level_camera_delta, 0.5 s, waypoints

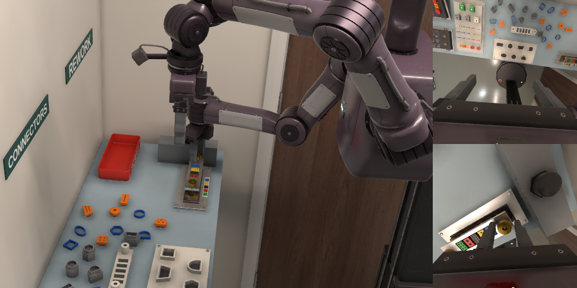R 15 1062 1730, 0 100 0, 49 0 87, 36. L -26 616 1122, 0 100 0, 1 0 100, 110. Base. Camera 1138, 4 51 86, 100 -7 0

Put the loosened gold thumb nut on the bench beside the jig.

R500500499500521500464 L500501500 B500500500
